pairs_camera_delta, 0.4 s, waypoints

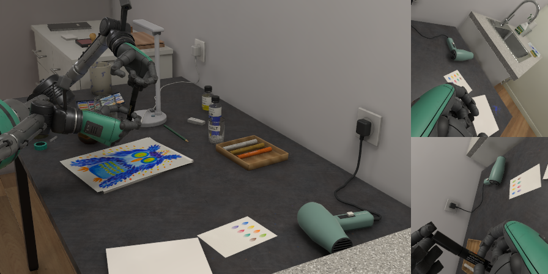R -175 -58 1320, 55 -32 77, 76 57 -30, 1, tips 17 35 105, 19 57 108, 6 45 63, -10 43 56, -22 42 51. L -177 -128 1256, -23 63 -74, -93 -36 -2, 15, tips 17 -26 106, 17 -68 108, 6 -43 74, -10 -40 66, -21 -39 59. Camera 666, 1 -93 -38

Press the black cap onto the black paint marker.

R: position x=+0 y=+0 z=+0 grip=-1 thumb thumb_x=+2 thumb_y=+14 thumb_z=-7 index index_x=+3 index_y=-16 index_z=-11 middle middle_x=+0 middle_y=+0 middle_z=+0 ring ring_x=+0 ring_y=-1 ring_z=+0 little little_x=+0 little_y=+0 little_z=+0 | L: position x=-4 y=+0 z=-1 rotation rx=-0.1 ry=+0.0 rz=+0.1 grip=-1 thumb thumb_x=+0 thumb_y=+0 thumb_z=+0 index index_x=+0 index_y=+1 index_z=+0 middle middle_x=+0 middle_y=-1 middle_z=+0 ring ring_x=+0 ring_y=+0 ring_z=+0 little little_x=+0 little_y=+0 little_z=-1
